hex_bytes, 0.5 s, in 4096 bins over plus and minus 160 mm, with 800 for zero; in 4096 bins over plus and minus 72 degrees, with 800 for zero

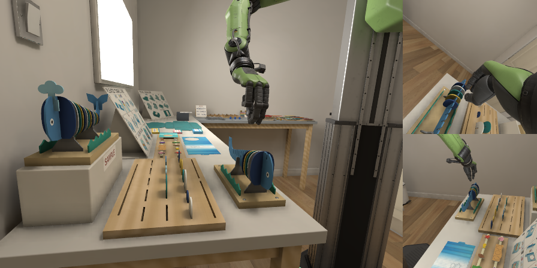R 134 57 542, -3 99 -15, 22 -14 -97, 10, tips 14 35 124, 21 60 125, 4 61 125, -10 40 66. Base. Camera 250, 1 18 98, 100 -3 0

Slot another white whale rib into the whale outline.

6A679B8DB7DA7B09BFDA580E7E180D82781980080D80D800800800800800800800
